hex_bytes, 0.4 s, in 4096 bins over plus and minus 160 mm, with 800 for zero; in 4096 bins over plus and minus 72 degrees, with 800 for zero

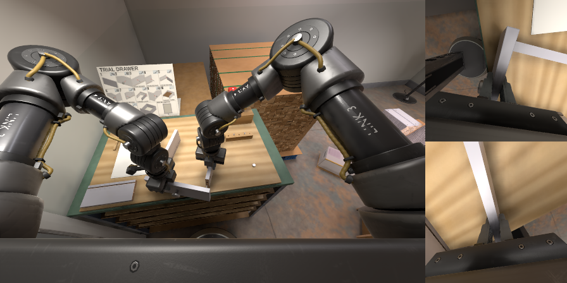R -6 557 297, 0 100 0, 98 0 -22, 15. L -172 538 206, -1 100 0, 20 0 98, 16. Base. Head 0 52. Camera 1514, 0 79 61, 100 0 0

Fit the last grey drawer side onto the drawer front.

7C180D7F48018037E3FFF800800800800800800FF9800800800800800
